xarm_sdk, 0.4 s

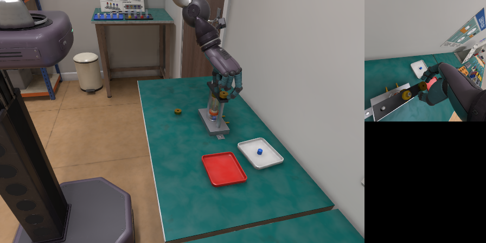R 587 -116 156, 0 0 -100, 62 -78 1, 31, tips 14 23 124, 24 70 126, 6 70 125, -10 40 63, -22 40 56. Base. Camera 306 -677 485, 21 78 -59, 97 -23 5
arm.set_servo_cartesian([587.0, -116.3, 155.9, 179.7, 0.0, 38.3])
arm.set_gripper_position(279)
arm.move_thumb(14.4, 23.3, 124.2)
arm.move_index(24.2, 69.8, 125.7)
arm.move_middle(6.4, 69.6, 125.5)
arm.move_ring(-10.0, 40.5, 63.1)
arm.move_little(-21.8, 39.9, 55.9)
base.move(0.0, 0.0, 0.0)

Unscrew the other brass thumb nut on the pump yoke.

arm.set_servo_cartesian([587.0, -115.8, 162.0, 180.1, 0.2, -2.3])
arm.set_gripper_position(282)
arm.move_thumb(14.6, 22.9, 124.2)
arm.move_index(24.4, 69.7, 125.6)
arm.move_middle(6.6, 69.8, 125.6)
arm.move_ring(-10.0, 40.5, 66.4)
arm.move_little(-20.7, 39.2, 59.3)
base.move(0.0, 0.1, 0.0)
